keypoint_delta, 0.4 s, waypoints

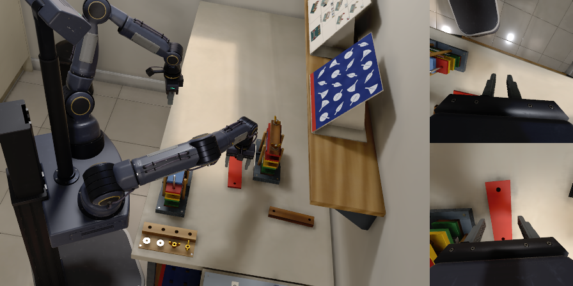R 281 1481 1288, -1 100 0, -100 -1 6, 72. L -17 1293 1449, 0 100 0, -13 0 99, 24. Base. Camera 1535, 9 72 68, 99 -13 0

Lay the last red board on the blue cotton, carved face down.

R500540500502498500502500500 L500500500
